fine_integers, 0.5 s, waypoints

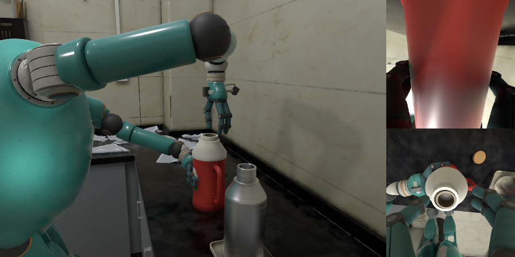R 501 -206 280, 0 0 -100, -15 -99 0, 71, tips 0 -45 146, 12 43 146, -12 44 147. L 487 -194 97, -6 -98 -17, 100 -6 0, 103, tips 0 61 146, 12 -60 147, -12 -59 147. Base. Camera -47 -880 471, 55 81 -22, 83 -56 0
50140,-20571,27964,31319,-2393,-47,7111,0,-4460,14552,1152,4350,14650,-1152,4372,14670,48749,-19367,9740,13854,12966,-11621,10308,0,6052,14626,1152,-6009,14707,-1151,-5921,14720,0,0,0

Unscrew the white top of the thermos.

48630,-19178,25344,31311,-3036,-209,2835,0,-1546,14075,1151,1934,14364,-1152,1982,14382,48731,-19380,9720,13860,12962,-11612,8804,0,2452,14548,1152,-2920,14727,-1152,-2965,14740,-3,0,-2
